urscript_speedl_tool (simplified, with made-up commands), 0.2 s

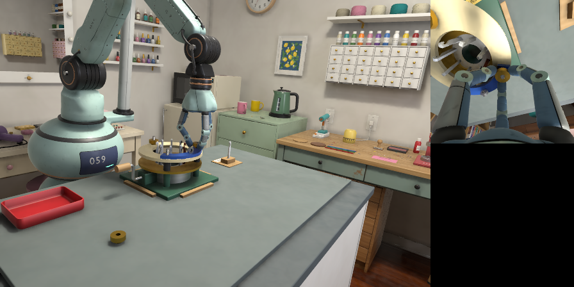R -35 210 811, 0 100 0, 100 0 -7, 25, tips 0 -20 147, 18 11 147, -17 9 147. Base. Camera 334, 2 25 97, 100 -7 0

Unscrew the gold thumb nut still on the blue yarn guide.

speedl(in_tool([-0.002, 0.001, -0.047, 0.00, 0.00, 0.00]), a=5)
rq_move(209)
set_thumb([0.000, 0.000, 0.000])
set_index([0.000, 0.000, 0.000])
set_middle([0.000, 0.000, 0.000])
set_base([0.000, 0.000, 0.00])
